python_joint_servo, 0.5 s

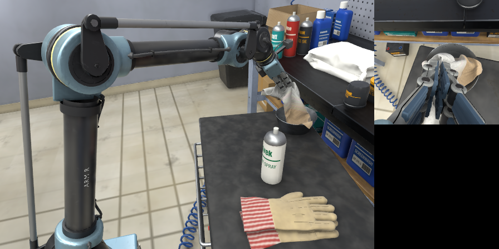R joints -31 18 102 -10 51 -136, 1000 400 201, 60 20 -77, -6 -95 -30, 4. Camera 511 -440 644, 11 84 -54, 98 -19 -10
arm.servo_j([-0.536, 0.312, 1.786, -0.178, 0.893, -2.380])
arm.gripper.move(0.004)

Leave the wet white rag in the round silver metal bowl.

arm.servo_j([-0.514, 0.395, 1.939, -0.176, 0.891, -2.385])
arm.gripper.move(0.000)
